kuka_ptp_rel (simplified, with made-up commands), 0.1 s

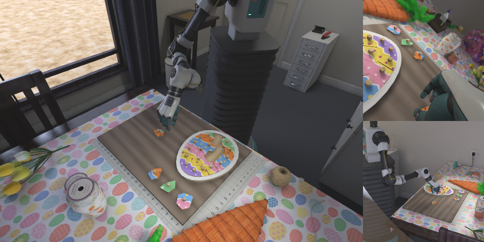R joints -7 33 107 5 -71 50, 408 -439 89, 1 0 -100, 80 -61 1, 11, tips 15 28 124, 15 65 125, 6 44 74, -10 40 66, -21 39 60. Torso joints 395. Base. Camera 1073 -476 723, -73 9 -67, 12 99 0

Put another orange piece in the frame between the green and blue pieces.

PTP_REL {A1 -1.11, A2 1.36, A3 -1.12, A4 -0.23, A5 0.45, A6 3.93}
GRIP(11.1)
